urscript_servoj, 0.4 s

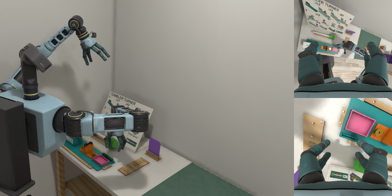R joints 94 57 -108 112 91 -77 -38, 417 -223 880, -8 2 -100, -4 100 2, 62, tips 19 -38 131, 19 40 131, -19 41 131, -19 -41 131. L joints 127 1 -62 55 -82 104 -24, 455 -69 1367, 35 -36 -87, -7 -93 36, 112, tips 19 66 131, 19 -66 131, -19 -66 131, -19 66 131. Torso joints 687. Base. Camera -724 -929 1697, 85 39 -35, 44 -90 7
servoj([1.6430, 0.9948, -1.8870, 1.9584, 1.5892, -1.3513, -0.6615]) # right
rq_move(114) # right
set_thumb([0.019, -0.038, 0.131]) # right
set_index([0.019, 0.040, 0.131]) # right
set_middle([-0.019, 0.041, 0.131]) # right
set_ring([-0.019, -0.041, 0.131]) # right
servoj([2.2173, 0.0103, -1.0756, 0.9606, -1.4363, 1.8085, -0.4231]) # left
rq_move(0) # left
set_thumb([0.019, 0.066, 0.131]) # left
set_index([0.019, -0.066, 0.131]) # left
set_middle([-0.019, -0.066, 0.131]) # left
set_ring([-0.019, 0.066, 0.131]) # left
set_torso([0.687])
set_base([0.000, 0.000, 0.0000])

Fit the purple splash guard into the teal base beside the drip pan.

servoj([1.7115, 0.9896, -1.8832, 1.6213, 1.6608, -1.4118, -1.5515]) # right
rq_move(185) # right
set_thumb([0.019, -0.025, 0.131]) # right
set_index([0.019, 0.022, 0.131]) # right
set_middle([-0.019, 0.023, 0.131]) # right
set_ring([-0.019, -0.023, 0.131]) # right
servoj([2.2196, 0.0089, -1.0751, 0.9559, -1.4359, 1.8101, -0.4252]) # left
set_base([0.000, 0.000, 0.0005])
